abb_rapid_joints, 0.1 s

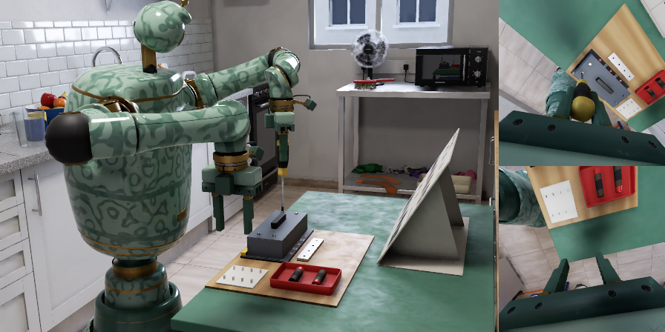R joints 119 72 -107 120 -118 107 -71, 417 -338 177, 0 1 -100, 99 -11 0, 50. L joints 121 33 -99 117 -104 101 74, 412 103 222, -1 -2 -100, 40 -92 1, 29. Torso joints 277. Base. Camera 768 -1375 568, -28 93 -24, 96 28 -3
T_ROB_R: MoveAbsJ [119.5,72.4,-106.5,120.4,-118.0,107.4,-70.9], vmax, fine, tool0;
T_ROB_R: g_MoveTo 49.9;
T_ROB_L: MoveAbsJ [120.6,33.0,-99.0,116.7,-103.9,100.7,74.1], vmax, fine, tool0;
T_ROB_L: g_MoveTo 29.0;
Set_torso [277.3];
Set_base [0.0,0.0,0.0];

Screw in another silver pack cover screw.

T_ROB_R: MoveAbsJ [119.7,72.4,-106.5,120.4,-118.0,107.6,-71.0], vmax, fine, tool0;
T_ROB_L: MoveAbsJ [122.7,33.3,-101.3,117.2,-101.9,98.0,45.5], vmax, fine, tool0;
T_ROB_L: g_MoveTo 0.0;
Set_torso [276.4];
Set_base [0.1,-0.1,0.0];
